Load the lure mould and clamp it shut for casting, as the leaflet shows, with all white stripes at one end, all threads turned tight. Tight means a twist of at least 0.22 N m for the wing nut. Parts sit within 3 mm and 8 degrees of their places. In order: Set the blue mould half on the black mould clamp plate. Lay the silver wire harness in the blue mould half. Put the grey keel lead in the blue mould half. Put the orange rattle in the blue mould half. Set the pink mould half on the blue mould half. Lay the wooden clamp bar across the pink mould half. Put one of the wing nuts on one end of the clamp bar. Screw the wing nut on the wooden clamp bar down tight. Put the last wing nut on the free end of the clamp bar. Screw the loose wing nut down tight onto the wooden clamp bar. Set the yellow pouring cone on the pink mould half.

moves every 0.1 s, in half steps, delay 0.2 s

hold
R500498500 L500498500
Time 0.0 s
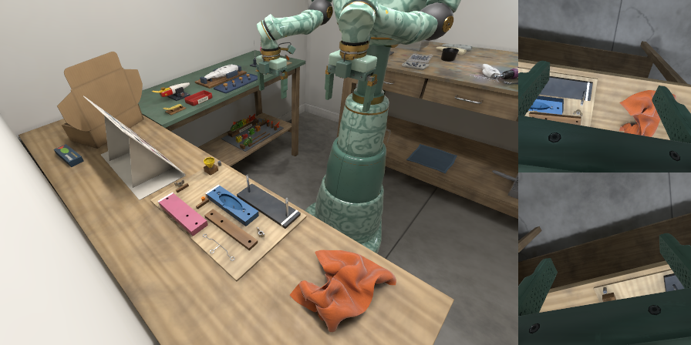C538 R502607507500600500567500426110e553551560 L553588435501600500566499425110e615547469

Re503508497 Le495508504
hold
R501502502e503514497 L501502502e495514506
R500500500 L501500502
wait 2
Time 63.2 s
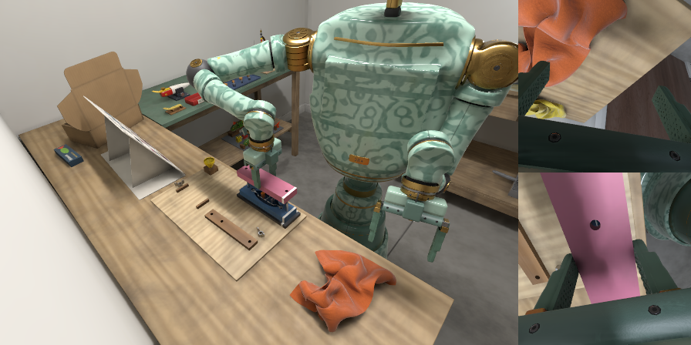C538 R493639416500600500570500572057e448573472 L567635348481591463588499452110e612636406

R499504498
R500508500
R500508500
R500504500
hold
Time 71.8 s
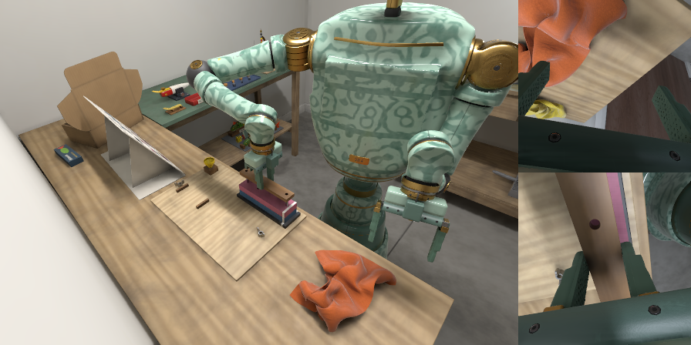C538 R493642416499600500570500571035e448574470 L567635348480591463588499452110e612636406

R498502501
R498504501
R501508502
R501510502
R500506500
R500502500
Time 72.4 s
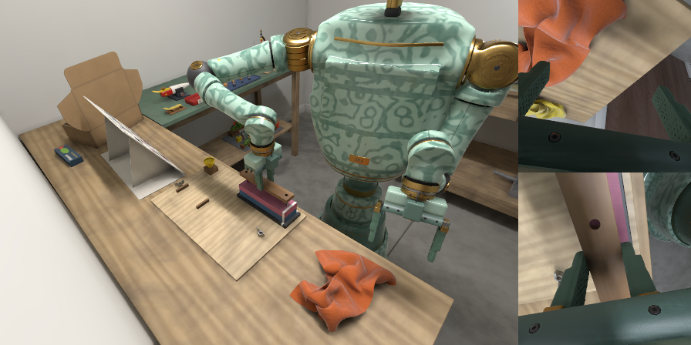C538 R493643416500600500570500571035e448574471 L567635348480591463588499452110e612636406

hold
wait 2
R501502502498500501500
R502506501497500503500
R502510501497500503500
R502510501497500503500
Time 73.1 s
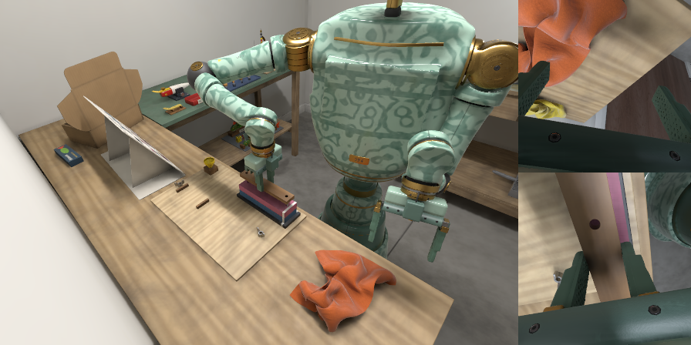C538 R493644416499600500570501571035e448575471 L567635348480591463588499452110e612636406

R501510502
R501510502
R501510502
R502510501
hold
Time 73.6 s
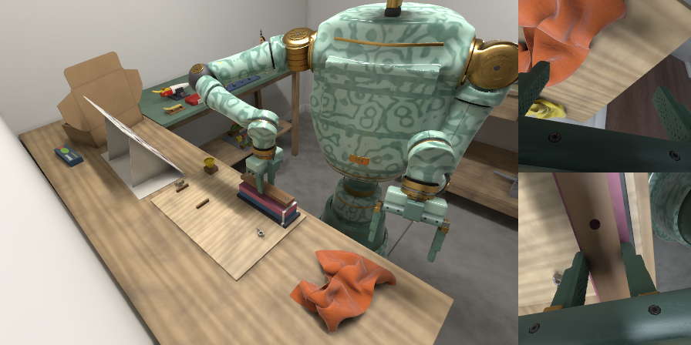C538 R493647416497600497570504571035e449577471 L567635348480591463588499452110e612636406

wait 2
R500502500
hold
R502502499
R504502499
R504502501
hold
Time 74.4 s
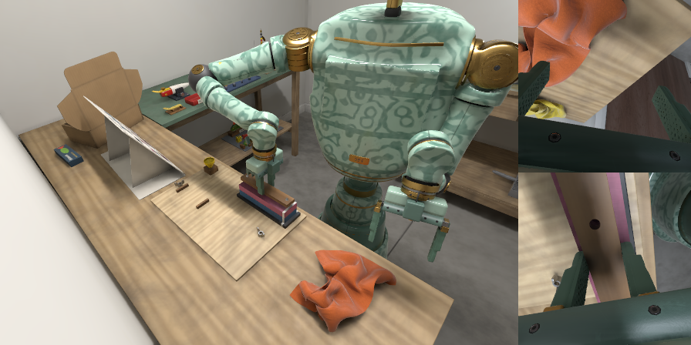C538 R493648416497600497570504571035e449577471 L567635348480591463588499452110e612636406

R503498503
R502498506
hold
R500498506
R499500504
hold
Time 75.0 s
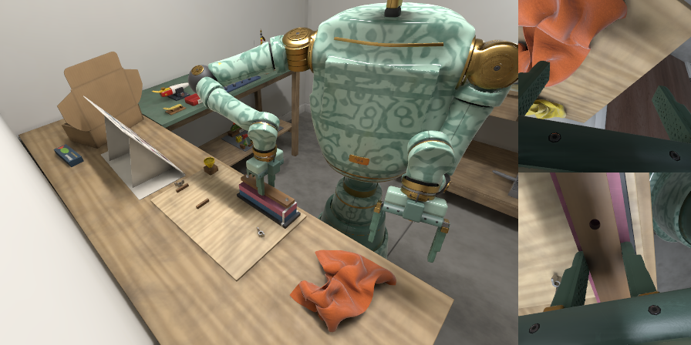C538 R493648416497600497570504571035e449577471 L567635348481591463588499452110e612636406

R499500502
R500500500
hold
hold
R502498501
R502500501
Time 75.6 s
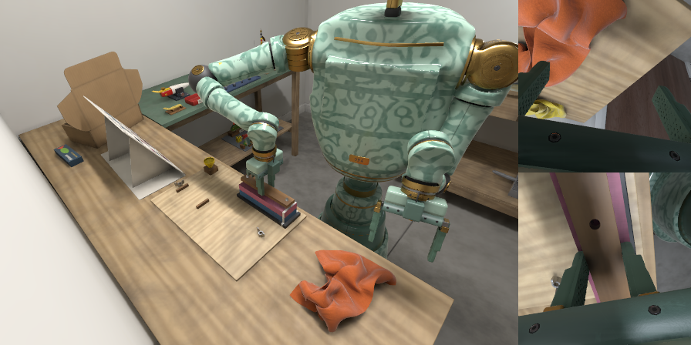C538 R493649416497600498570503571035e449577471 L567635348480591463588499452110e612636406

R502502501
hold
hold
hold
R501504502501500498500
R500508500503500497500
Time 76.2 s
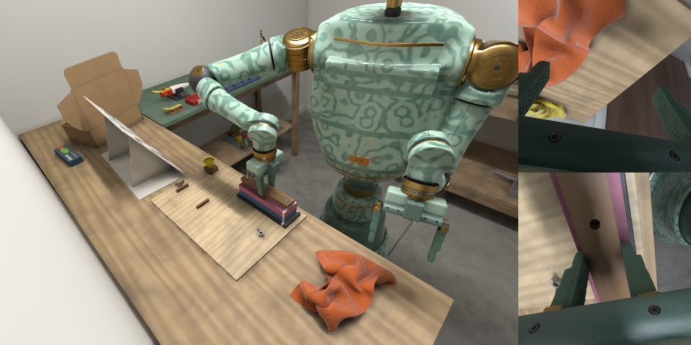C538 R493649416497600497570504571035e449578471 L567635348480591463588499452110e612636406

R500508500505500496500
R500506500
R500504500
hold
hold
